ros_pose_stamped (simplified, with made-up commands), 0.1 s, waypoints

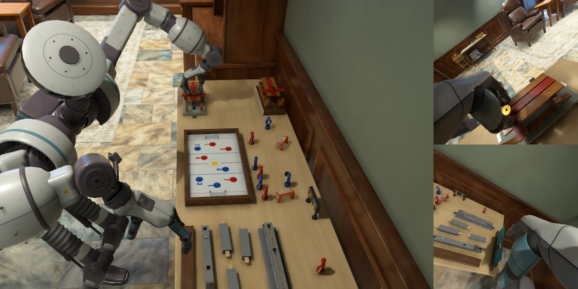R 542 -400 367, 0 0 -100, 100 0 0, 119, tips 21 -14 152, 30 130 154, 6 130 155. L 377 750 113, 0 0 -100, 100 8 0, 32, tips 22 -31 153, 34 -84 155, 9 -84 154. Base. Camera 766 -932 1127, -12 77 -63, 99 16 2
right_pose: {position: {x: 0.5425, y: -0.3997, z: 0.3670}, orientation: {x: -0.707, y: -0.707, z: 0.000, w: 0.000}}
right_gripper: {position: 0.1190}
right_thumb: {thumb_x: 0.0213, thumb_y: -0.0136, thumb_z: 0.1519}
right_index: {index_x: 0.0299, index_y: 0.1296, index_z: 0.1536}
right_middle: {middle_x: 0.0058, middle_y: 0.1303, middle_z: 0.1545}
left_pose: {position: {x: 0.3765, y: 0.7503, z: 0.1135}, orientation: {x: -0.678, y: -0.735, z: -0.002, w: 0.001}}
left_gripper: {position: 0.0324}
left_thumb: {thumb_x: 0.0217, thumb_y: -0.0314, thumb_z: 0.1532}
left_index: {index_x: 0.0338, index_y: -0.0843, index_z: 0.1548}
left_middle: {middle_x: 0.0093, middle_y: -0.0842, middle_z: 0.1542}
base: {forward: 0.0000, left: 0.0000, turn_left: 0.000}

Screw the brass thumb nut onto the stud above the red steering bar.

right_pose: {position: {x: 0.5421, y: -0.3999, z: 0.3664}, orientation: {x: -0.707, y: -0.707, z: 0.000, w: 0.000}}
right_thumb: {thumb_x: 0.0212, thumb_y: -0.0135, thumb_z: 0.1519}
right_index: {index_x: 0.0300, index_y: 0.1295, index_z: 0.1536}
right_middle: {middle_x: 0.0057, middle_y: 0.1302, middle_z: 0.1545}
left_pose: {position: {x: 0.3768, y: 0.7512, z: 0.1144}, orientation: {x: -0.298, y: -0.954, z: 0.000, w: 0.000}}
left_gripper: {position: 0.0325}
left_thumb: {thumb_x: 0.0215, thumb_y: -0.0309, thumb_z: 0.1531}
left_index: {index_x: 0.0338, index_y: -0.0847, index_z: 0.1547}
left_middle: {middle_x: 0.0093, middle_y: -0.0843, middle_z: 0.1542}
base: {forward: 0.0000, left: 0.0001, turn_left: 0.000}
